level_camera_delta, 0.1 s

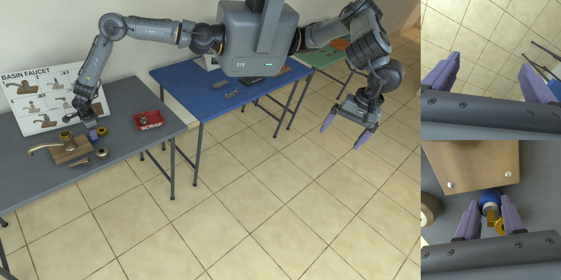R -487 954 911, 0 100 0, -64 0 77, 34. L 448 499 548, -8 100 -2, -85 -6 52, 94. Base. Camera 993, 8 71 70, 99 -11 0

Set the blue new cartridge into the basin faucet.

R500488500500500500466
